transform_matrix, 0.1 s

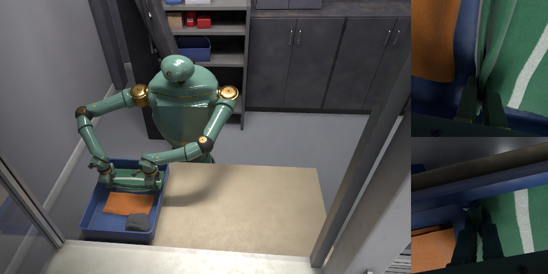R 432 -379 32, -2 1 -100, -100 0 2, 8. L 437 -140 33, 0 0 -100, -100 0 0, 8. Base. Camera 1402 281 1334, -72 -10 -68, -9 99 -4
right matrix: 0.003 -1.000 -0.015 0.432 -1.000 -0.003 0.009 -0.379 -0.009 0.015 -1.000 0.032; gripper: 0.008
left matrix: -0.005 -1.000 0.002 0.437 -1.000 0.005 -0.005 -0.140 0.005 -0.002 -1.000 0.033; gripper: 0.008
base: 0.000 0.000 0.000

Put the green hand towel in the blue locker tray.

right matrix: 0.003 -1.000 -0.007 0.433 -1.000 -0.003 0.010 -0.379 -0.010 0.007 -1.000 0.031; gripper: 0.030
left matrix: -0.005 -1.000 0.001 0.437 -1.000 0.005 -0.004 -0.140 0.004 -0.001 -1.000 0.032; gripper: 0.030
